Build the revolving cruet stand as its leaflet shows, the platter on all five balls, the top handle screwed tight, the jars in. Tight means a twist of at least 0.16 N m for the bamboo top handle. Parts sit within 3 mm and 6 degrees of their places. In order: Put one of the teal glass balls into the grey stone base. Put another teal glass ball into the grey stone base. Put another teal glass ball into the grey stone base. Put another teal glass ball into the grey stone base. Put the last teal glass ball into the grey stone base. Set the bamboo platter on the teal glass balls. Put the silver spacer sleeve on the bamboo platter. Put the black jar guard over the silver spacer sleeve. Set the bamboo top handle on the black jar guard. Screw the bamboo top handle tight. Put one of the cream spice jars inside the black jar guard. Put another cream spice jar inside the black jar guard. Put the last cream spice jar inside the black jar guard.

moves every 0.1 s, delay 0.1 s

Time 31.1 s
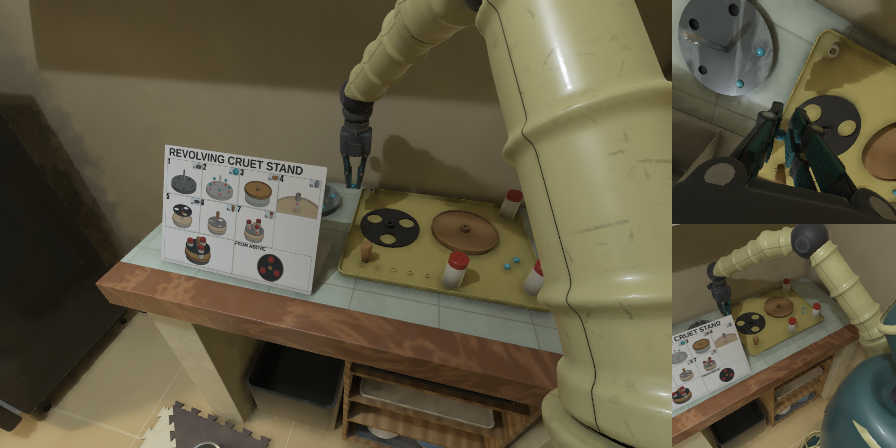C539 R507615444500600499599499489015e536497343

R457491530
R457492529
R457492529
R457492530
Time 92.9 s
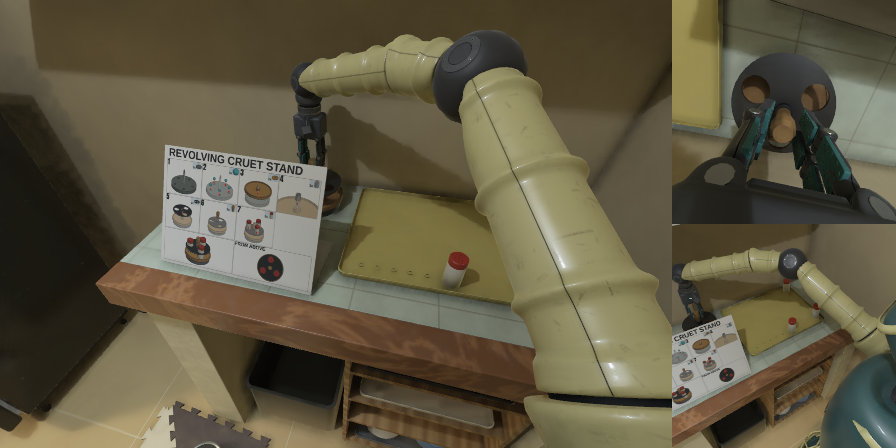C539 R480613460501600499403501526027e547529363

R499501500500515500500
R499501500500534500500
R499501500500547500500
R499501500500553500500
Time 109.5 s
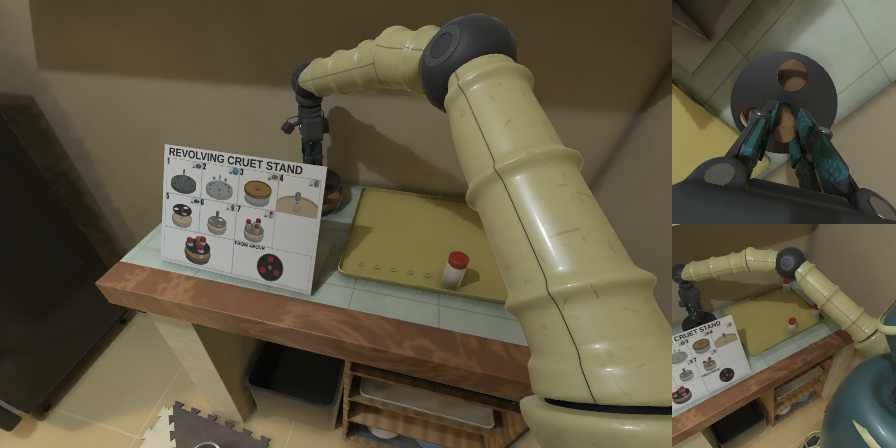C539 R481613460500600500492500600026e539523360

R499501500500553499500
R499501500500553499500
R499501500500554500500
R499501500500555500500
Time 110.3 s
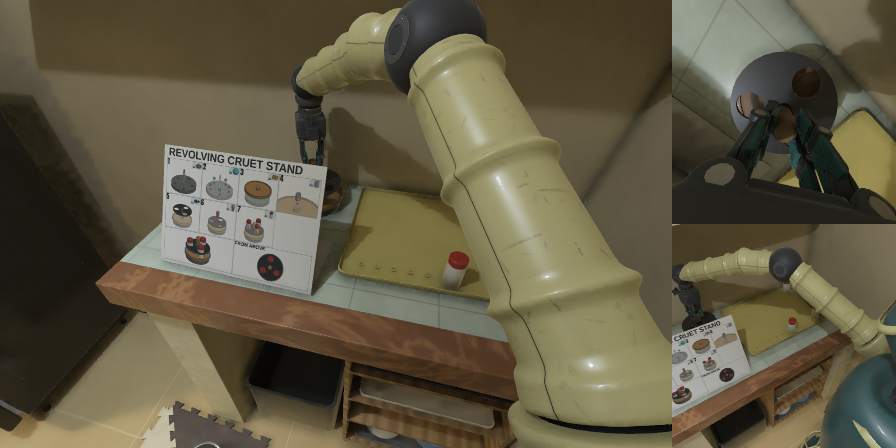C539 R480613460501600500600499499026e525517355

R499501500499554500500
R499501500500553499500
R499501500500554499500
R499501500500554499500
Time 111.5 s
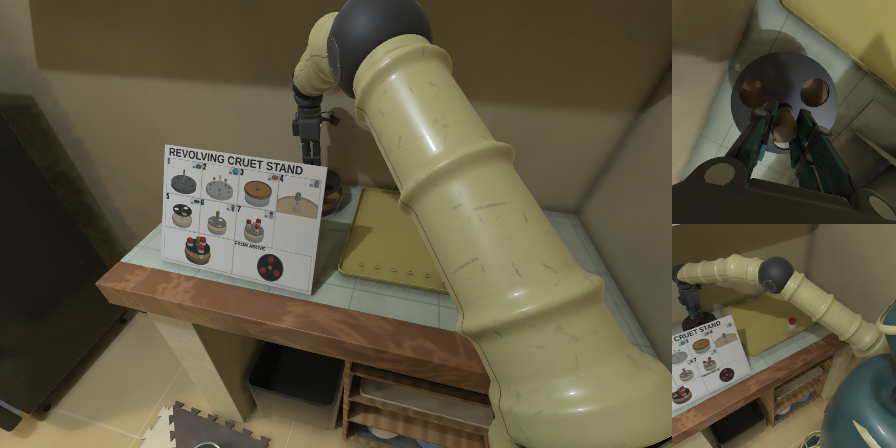C539 R480613460501600500502500400026e510517350

R499501500499474500500
R500501500500461500500
R501499499500451500500
R501498499500447500500
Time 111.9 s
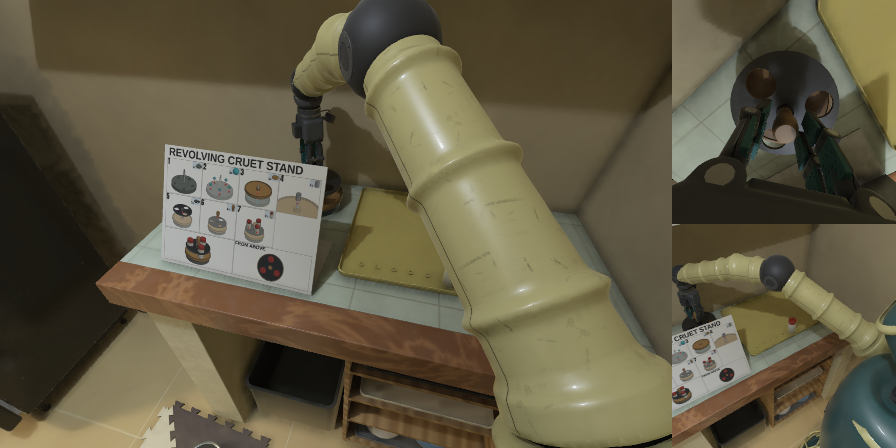C539 R480614460501600499555499417042e515517351

R500499500500446501500
R500500500500446501500
R501500500500446500500
R500499500500446500500
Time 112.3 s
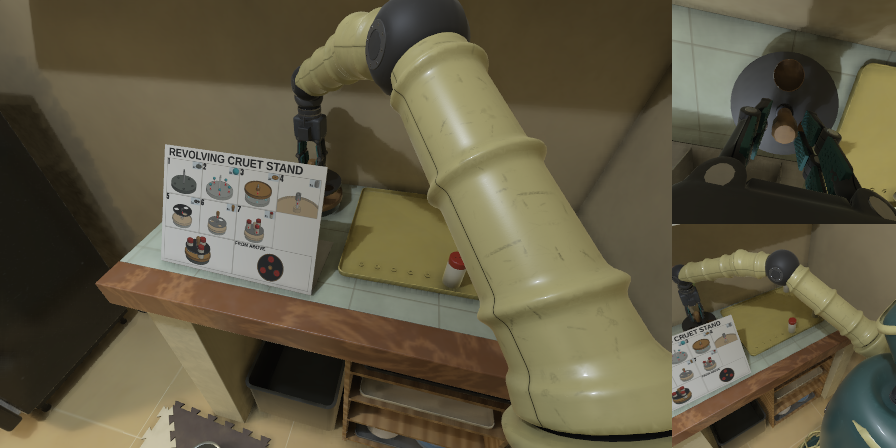C539 R480614460501600500599499486042e523518354

R499499500500447500500
R500500500500446500500
R500500500500446500500e520507508
R500500500500447500500
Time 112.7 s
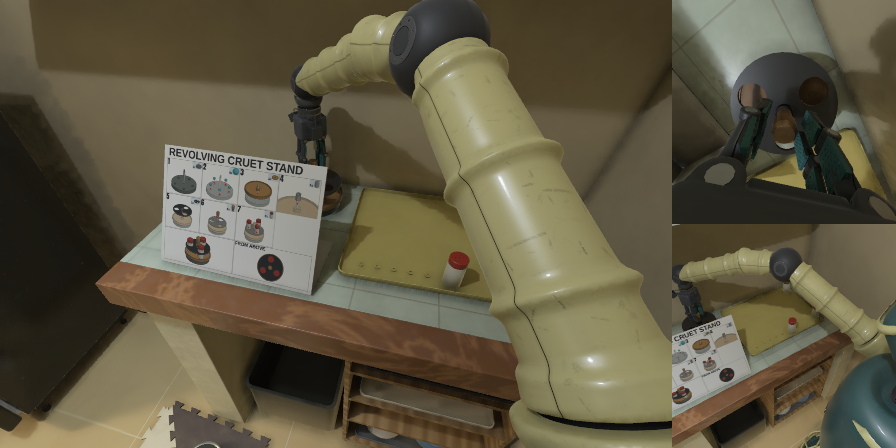C539 R480614460501600500584499555042e529519356

R500500500500446500500
R500500499499446500500
R500500499499447500500
R501500500500447501500
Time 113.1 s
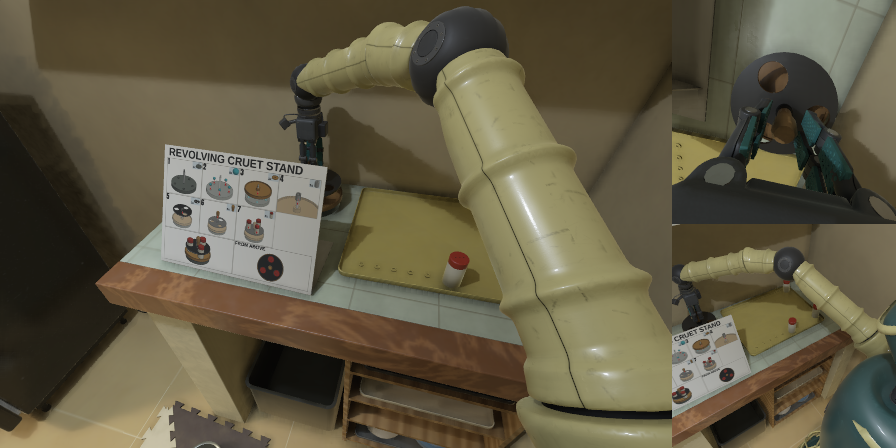C539 R480614460501600499506501600042e538523360

R500500500500446501500
R500500500500446500500e515511506
R499500500500446500500
R501500500500446500500
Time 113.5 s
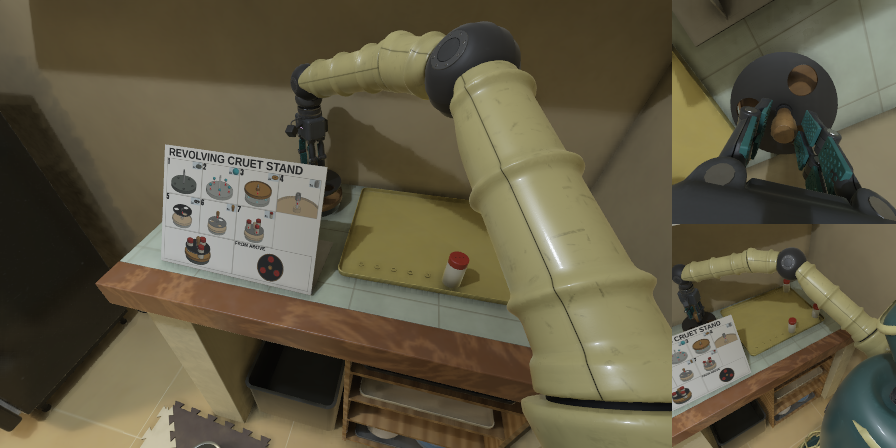C539 R480614460501600499437501578042e543526361

R501499500500448500476
R500500499500458500500
R499501500500472500500
R500500500500494500500
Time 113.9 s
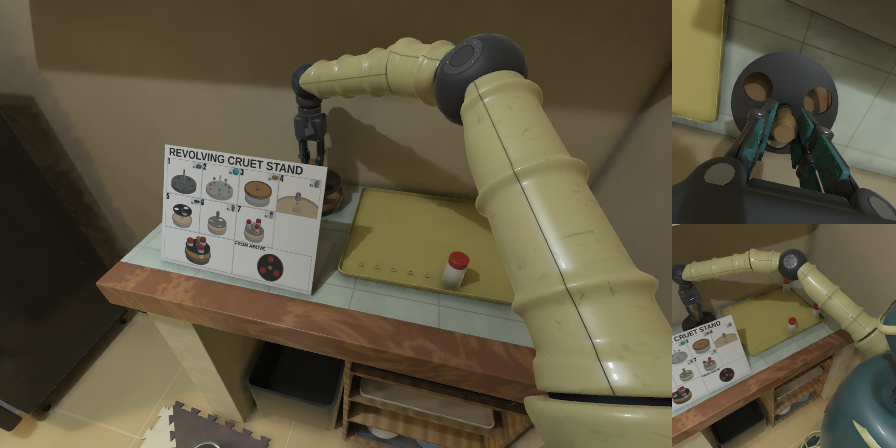C539 R480614460501600500402501519027e547529363

R500500500500516500500
R500500500500533500500e496497498
R500500500500543500500
R500500500500547500500
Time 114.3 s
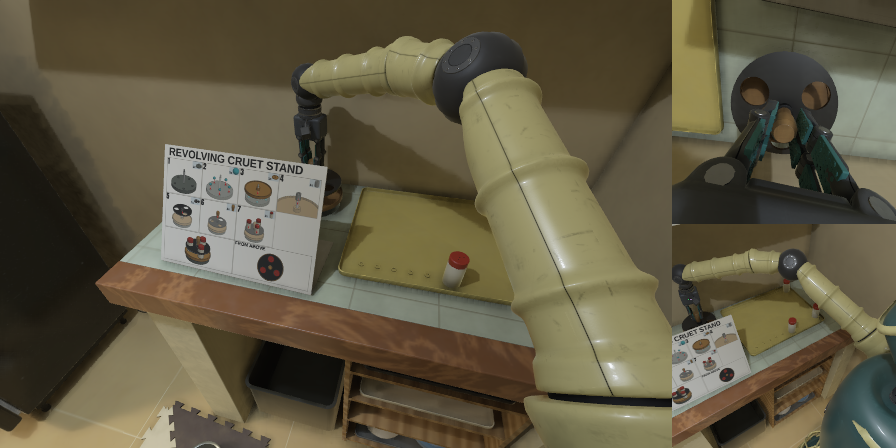C539 R480613460501600499412501547026e546529363

R499501500500547500500
R499501500500548500500
R499501500500548500500
R499501500500547499500e490494496
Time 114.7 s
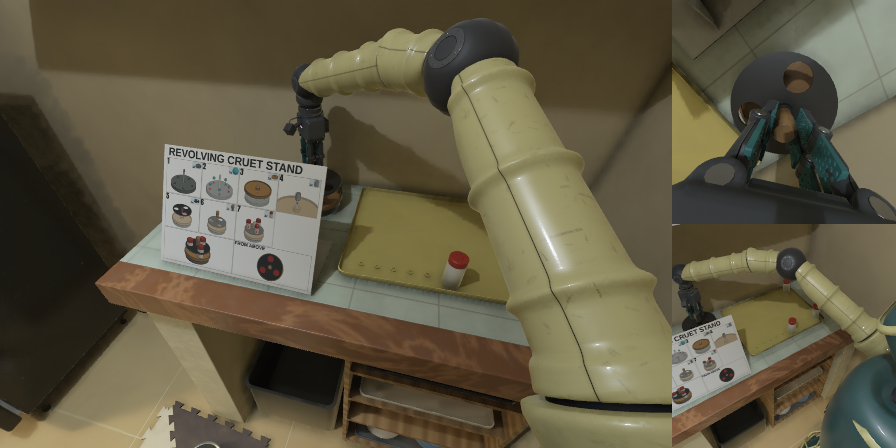C539 R480613460500600499475501597026e540524360

R499501500500546499500
R499501500500547500500
R499501500500546499500
R499501500500537499500
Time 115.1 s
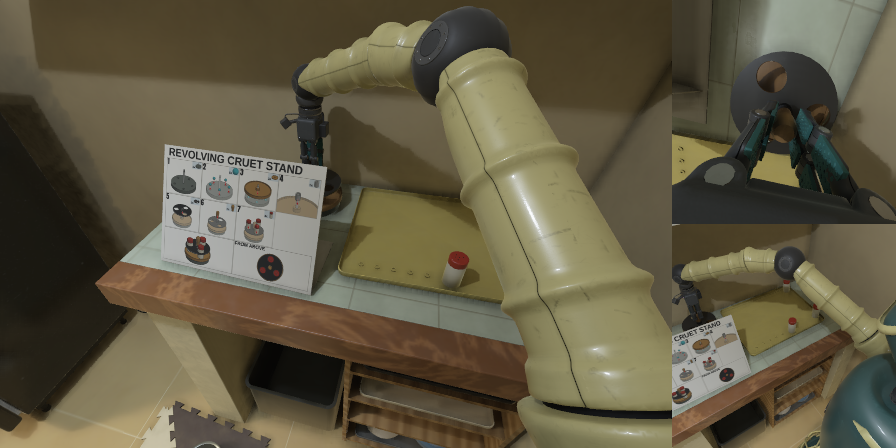C539 R481614460500600499537501593026e537522359

R499501500500526500500
R499501500500514500500
hold
hold
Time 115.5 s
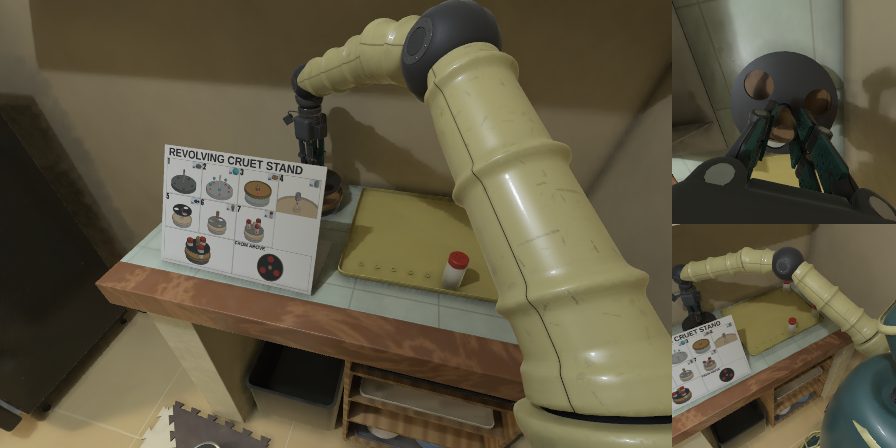C539 R481614460501600499566500575026e533520358

R499501500500510500500
R499501500500521500500
R499501500500525500500
R499501500500526500500
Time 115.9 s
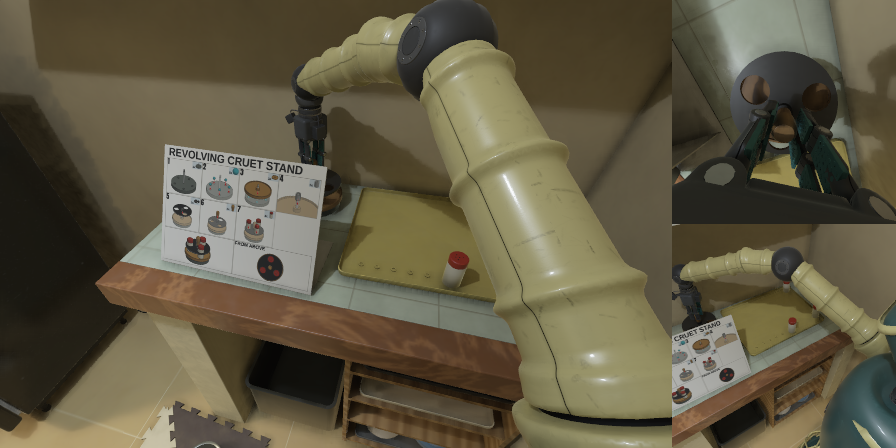C539 R481614460500600499583500555026e531519357

R498501500500526499500
R498501500500526500500
R499501500500525500500
R499501500500525500500
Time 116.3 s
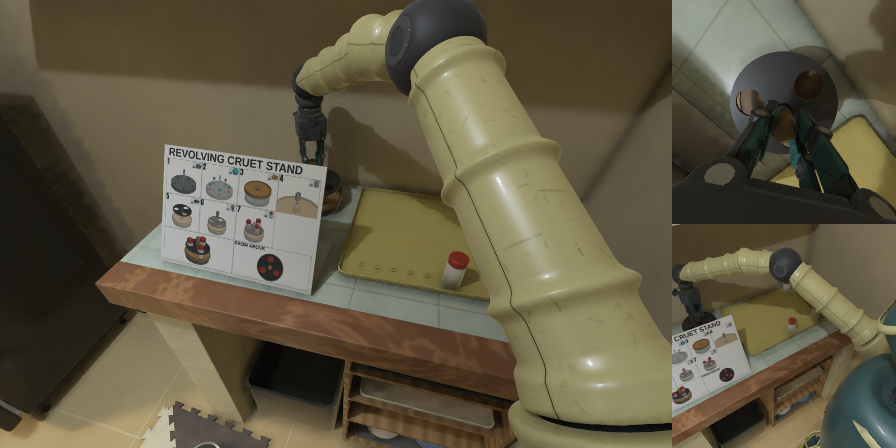C539 R481614460501600499598500518026e527518355

R499501500500525500500e494499498
R499501500500526500500
R499501500500526500500
R498501500500525500500
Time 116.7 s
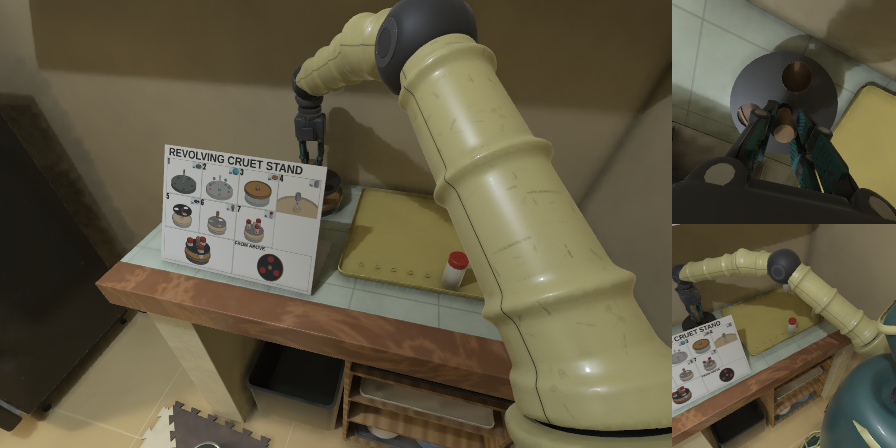C539 R481614460501600499598499479026e523518354

R499501500500525500500
R499501500500526500500
R499501500500526500500
R500500500500495500500
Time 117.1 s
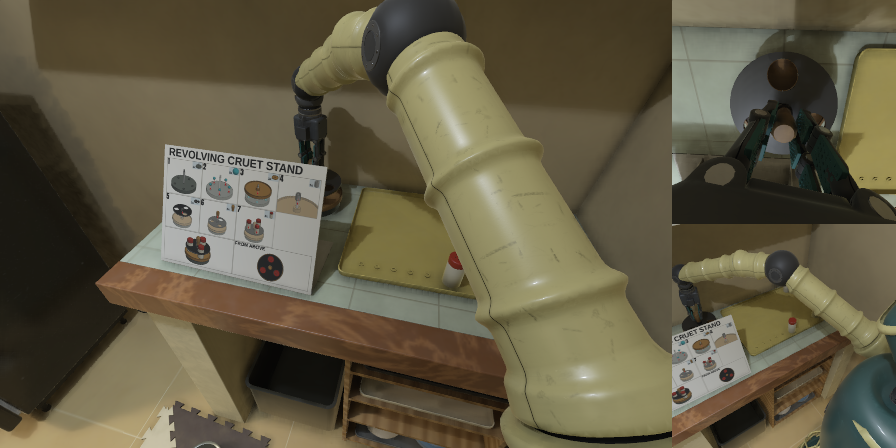C539 R481614460500600500582499443026e519517353

hold
R500500500
hold
hold
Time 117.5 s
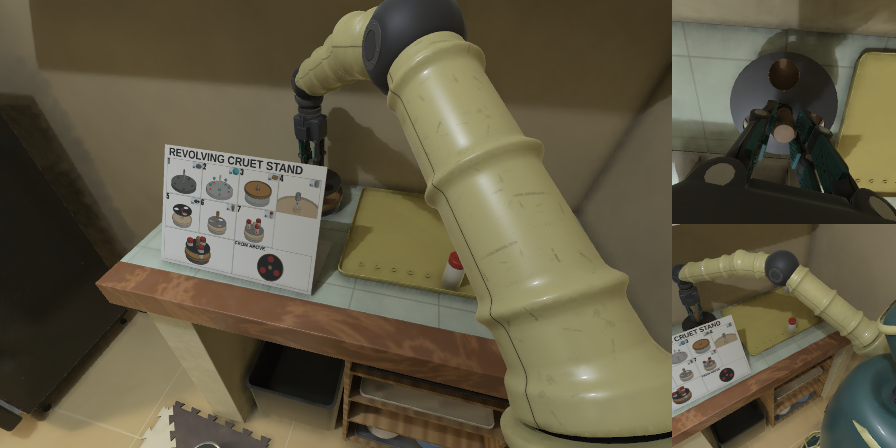C539 R481614460501600500589499454026e520517353

R499500500500506500500
R499500500500513500500
R499500500500516500500
R500500500500516500500
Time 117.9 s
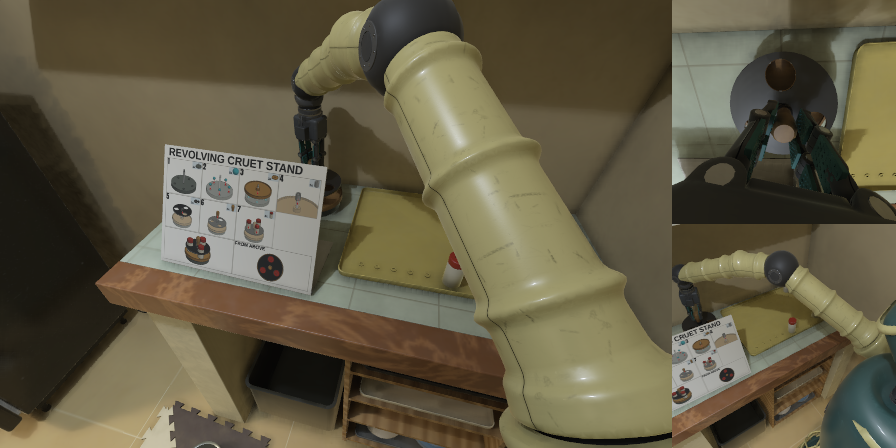C539 R481614460501600500583499444026e519517353

R500500500500510500500
R500500500500504500500
hold
hold
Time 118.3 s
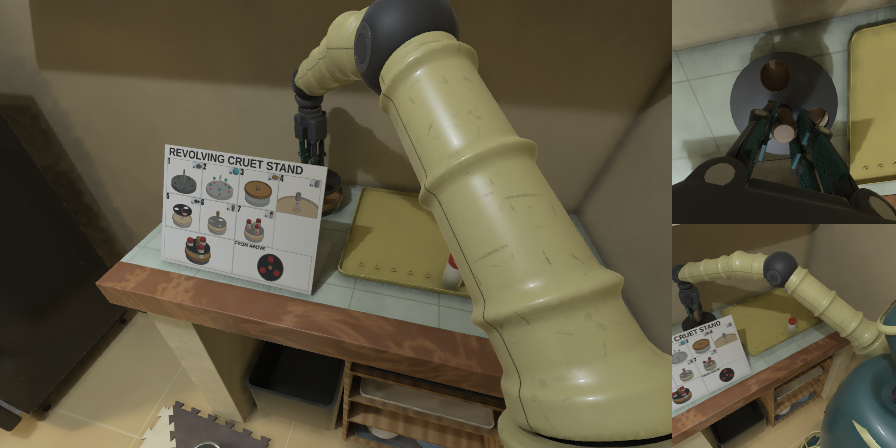C539 R481614460501600500576499435026e518517352

hold
R500500500500501500519
hold
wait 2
R499497500
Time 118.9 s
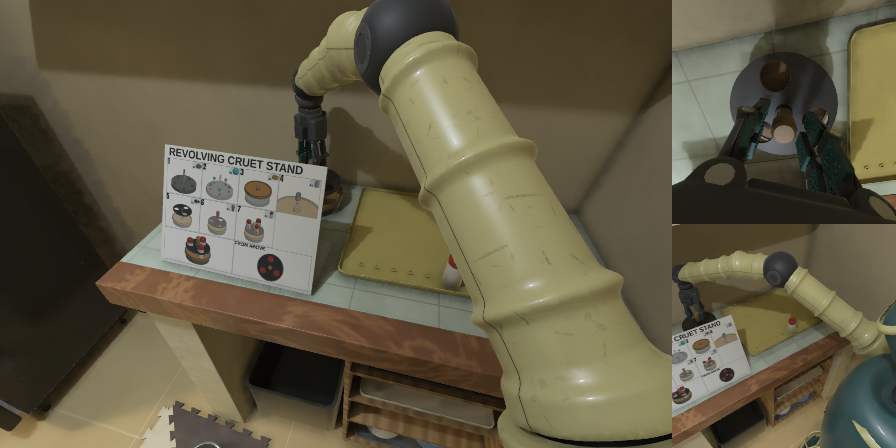C539 R481614460501600500575499434046e518517352

R500481499
R502465498500500500518
R512458491500499500500
R524463483500498500500
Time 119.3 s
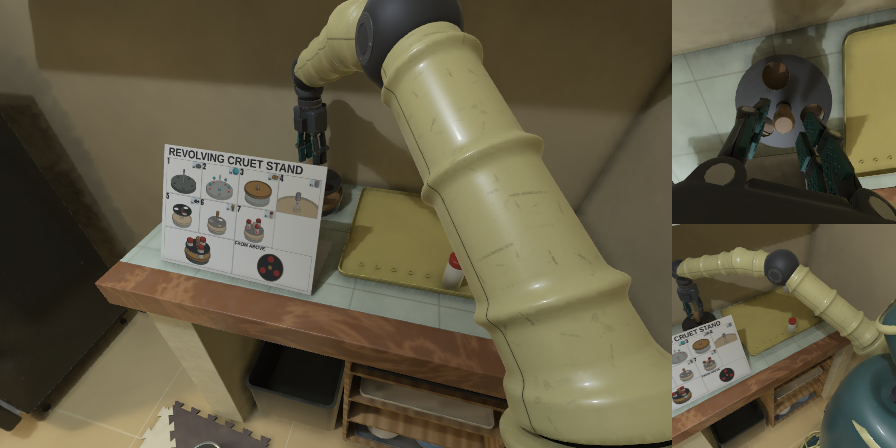C539 R482604459501600500576499434054e520510349

R536479476500498500500
R543496471499498500500
R545505469499497500500
R545507469500497500500e533470481
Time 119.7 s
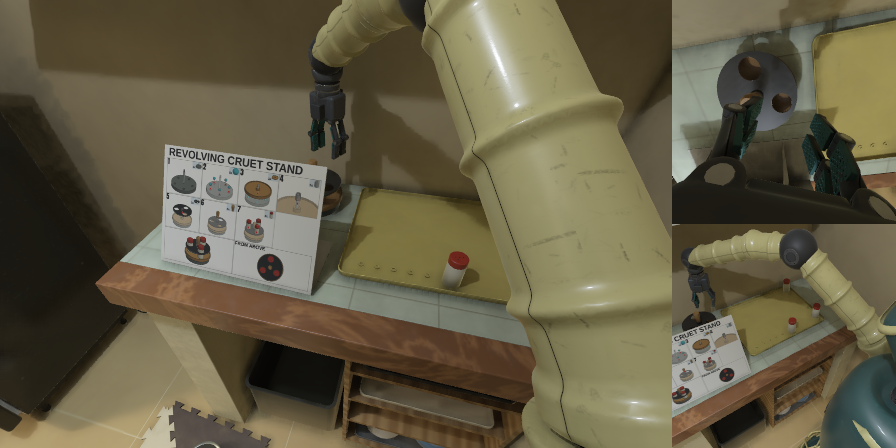C539 R496596450500600500577500436064e528497342

R546507469500498500500
R545506469499498500500
R545507469499497499500
R545507470499497499500
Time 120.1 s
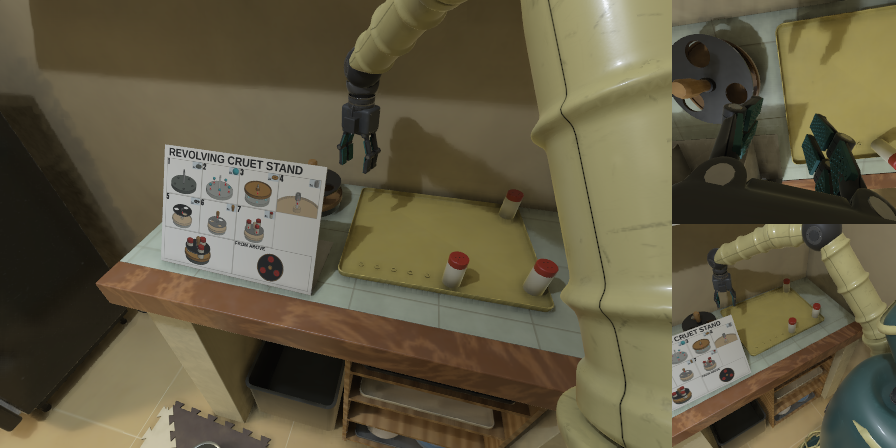C539 R518600434500600500580500440064e545482331

R545506469499498500500
R546506470500498500500
R545507470500498500500
R544507469499497499500e532489482
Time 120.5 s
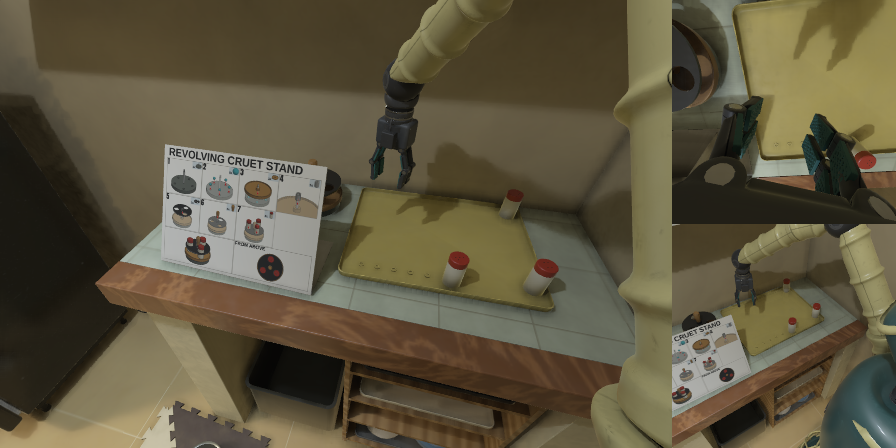C539 R539603420500600500582501443064e559475322

R545507469499497499500
R546507470500498500500
R545506469500498500500
R545506469499498499500
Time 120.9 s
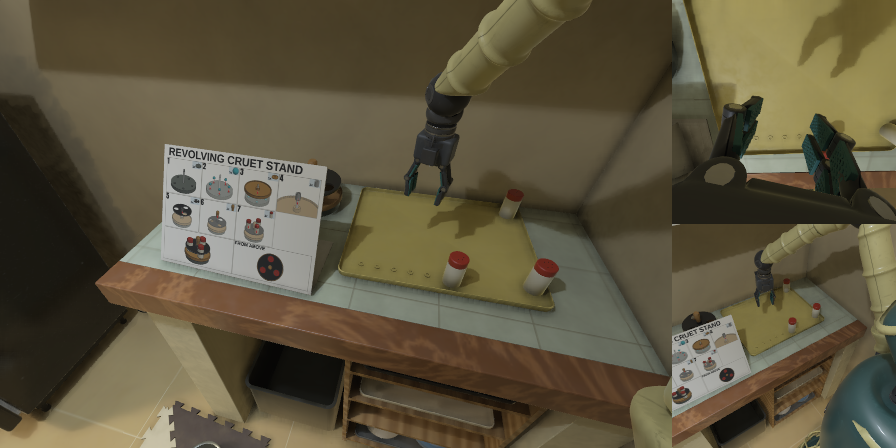C539 R559606407499600500584501446064e573471313

R545507470499497499500
R545507470
R546507469500498499500e531496479
R545506469500497499500
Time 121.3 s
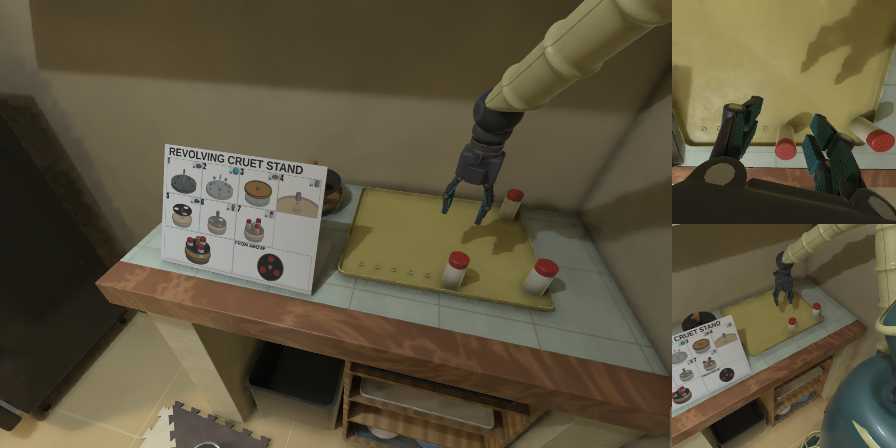C539 R579609393499600500586501449064e587469304

R545507469
R545507470499498500500
R544506471499497499500
R542506472500498499500
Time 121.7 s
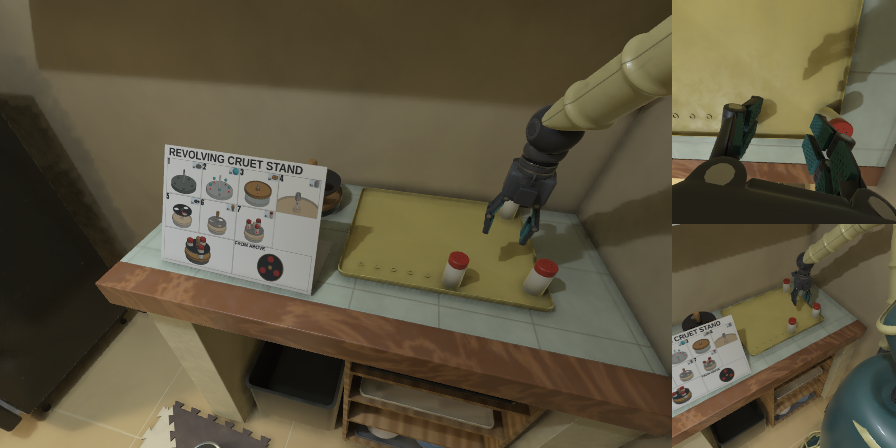C539 R600613379499600500588501453064e601468294

R535507476500498499500
R529509480
R520510487e513505495
R511511493e510505500
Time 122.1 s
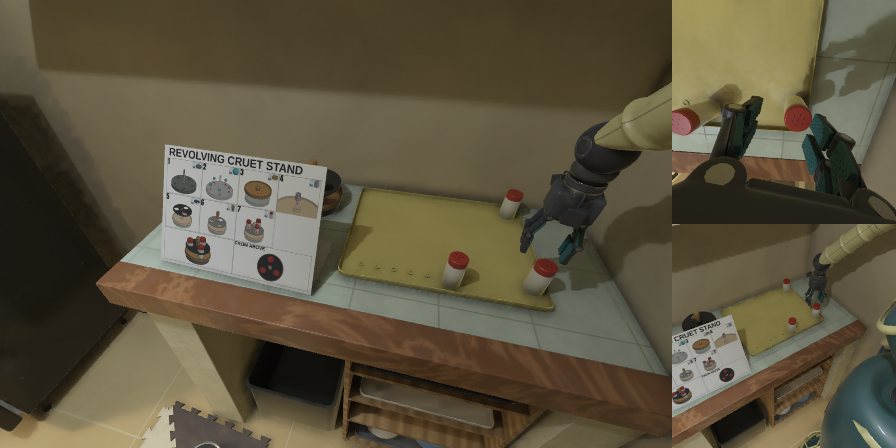C539 R613616370499600500589501455064e607469289

R505507497e503503503
Re499500502
R499499500500499500500
hold
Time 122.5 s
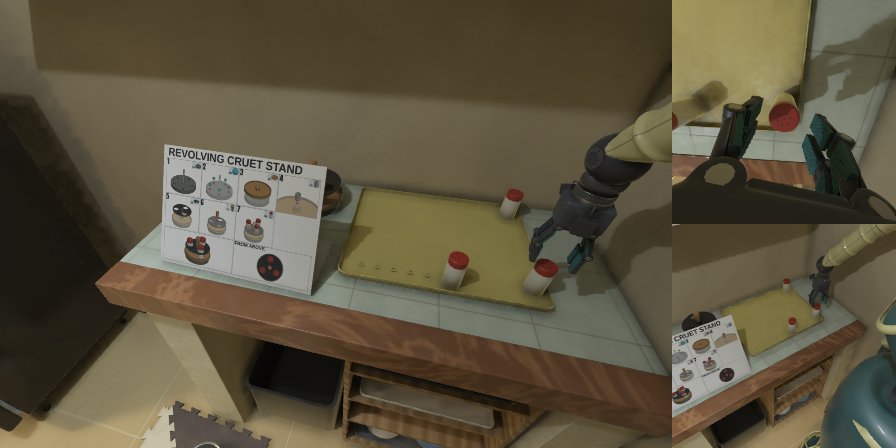C539 R616619368500600500590500456064e611471288

hold
hold
hold
R499507499
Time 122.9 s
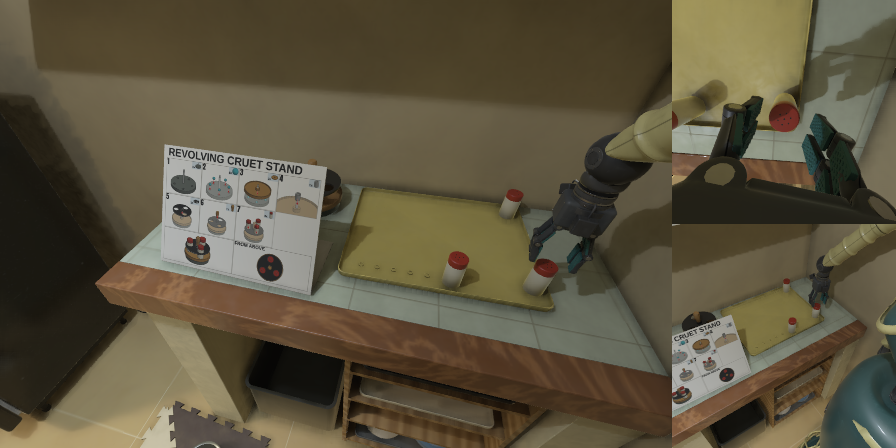C539 R616619368500600500590500456064e610471288

R500515499
R500518500
R500516501
R499513499
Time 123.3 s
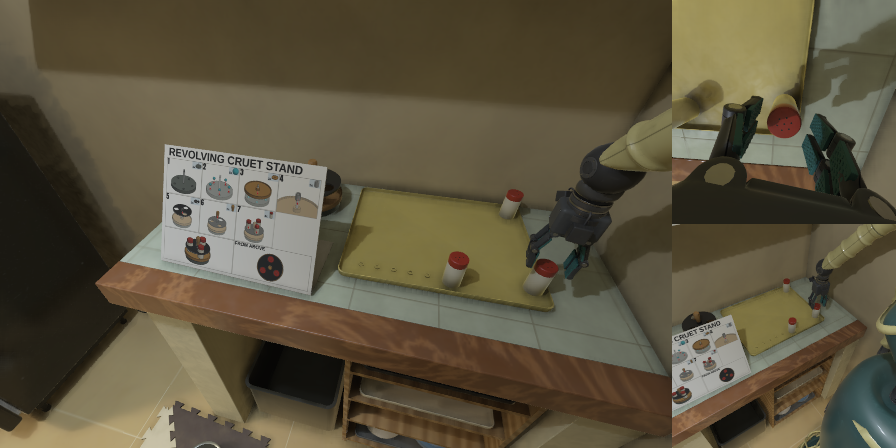C539 R616625368500600500590500456064e611474293

R499510499
R500505500
hold
hold
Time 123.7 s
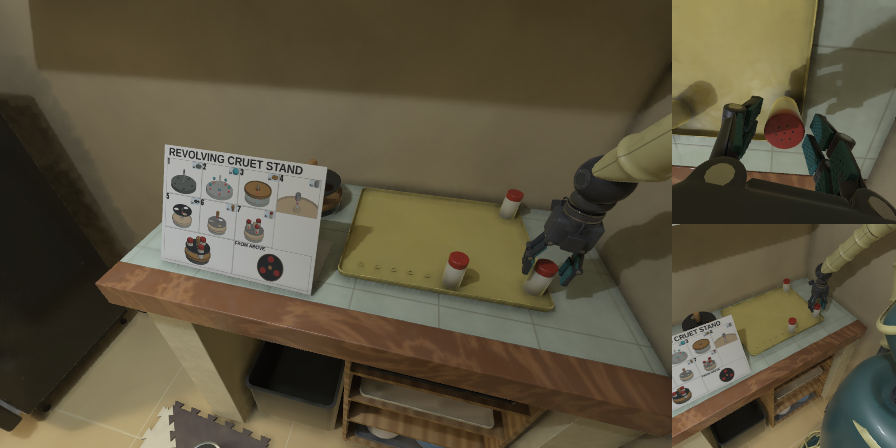C539 R617629368500600500590500456064e611475295

R499499499500500500468
hold
hold
hold
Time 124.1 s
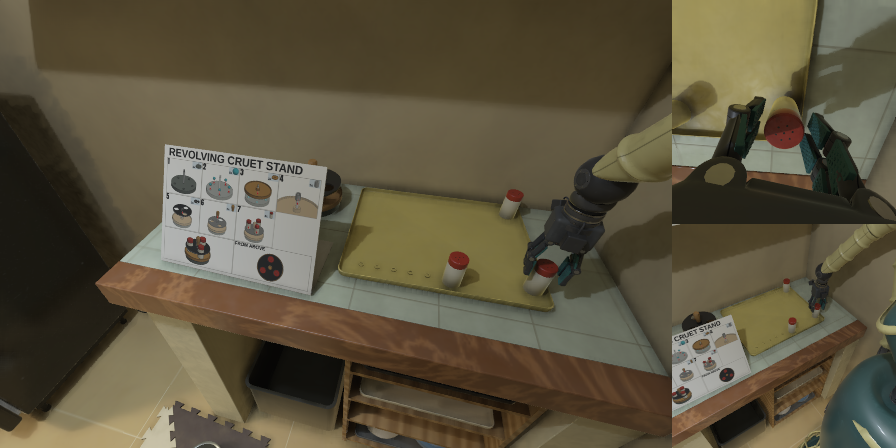C539 R616629368499600500590500456047e611475295

hold
hold
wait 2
R497487503
R492475509
